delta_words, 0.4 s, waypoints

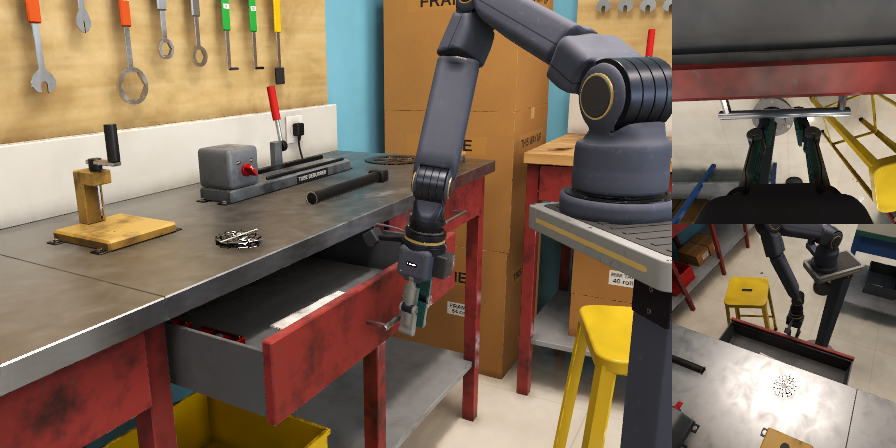R 113 405 929, -11 99 7, 55 1 84, 26. Camera 438, -1 25 97, 100 3 0

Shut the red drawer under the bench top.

R left 109 up 2 away 71 tipaway 7 tipleft 10 open 1
